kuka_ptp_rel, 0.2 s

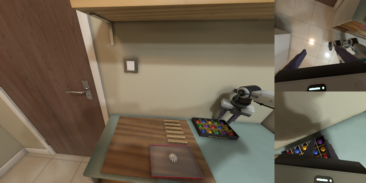R joints 81 93 -93 70 -94 68 -143, 355 -736 51, 13 -20 -97, -84 -53 0, 41. L joints 124 97 -100 131 -77 111 -143, 271 400 196, 0 0 -100, 0 -100 0, 128. Torso joints 334. Base. Head -21 30. Camera 155 -33 529, 81 -31 -50, -36 -93 0

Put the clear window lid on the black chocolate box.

R: PTP_REL {A1 1.32, A2 1.11, A3 2.71, A4 2.88, A5 -2.07, A6 4.36, A7 2.74}
R: GRIP(49.6)
